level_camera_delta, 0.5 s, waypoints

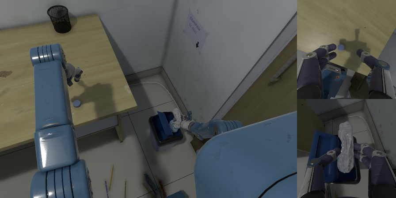R 287 1134 571, -35 68 64, 93 18 31, 28, tips 0 -23 145, 12 23 146, -12 23 146. L -238 619 431, -9 94 32, 66 -19 73, 50, tips 0 34 146, 12 -33 146, -12 -33 146. Camera 1500, 7 85 53, 100 -9 0

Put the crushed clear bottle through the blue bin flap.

R492560498501501500485t500509497i500492498m500492498 L501500500499500499501t500500500i500499500m500500500
